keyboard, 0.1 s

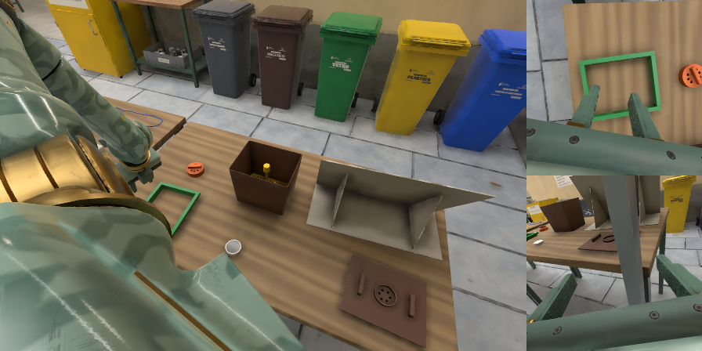R 381 647 -85, -8 15 99, 100 -2 8, 110. L -352 545 484, -29 93 23, 63 1 78, 40. Base. Head 48 47. Camera 739, 0 73 69, 100 0 0

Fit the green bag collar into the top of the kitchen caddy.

L> a20 f12 s6 q4
